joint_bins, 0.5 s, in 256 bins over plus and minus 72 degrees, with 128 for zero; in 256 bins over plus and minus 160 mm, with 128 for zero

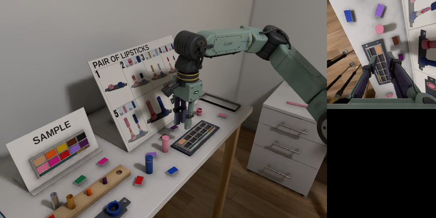R joints 33 112 -78 106 -65 95 4, 635 193 85, 0 0 -100, 95 -30 0, 25. Torso joints 575. Base. Camera 273 775 529, 52 -68 -51, -78 -62 2

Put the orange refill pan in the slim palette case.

140 123 129 130 123 129 153 60 128 128 128 128
